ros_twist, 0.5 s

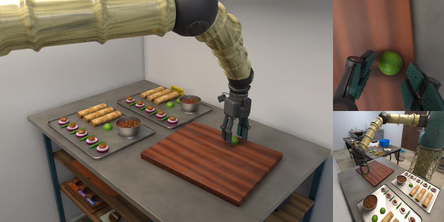R 872 -544 57, 0 0 -100, 83 -56 0, 55. Base. Camera -115 -866 639, 77 48 -43, 53 -85 0

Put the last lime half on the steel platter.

twist: {linear: {x: 0.000, y: 0.000, z: -0.025}, angular: {x: 0.00, y: -0.01, z: 0.00}}
gripper: {position: 0.055}
cmd_vel: {linear: {x: 0.000, y: 0.000}, angular: {z: 0.000}}
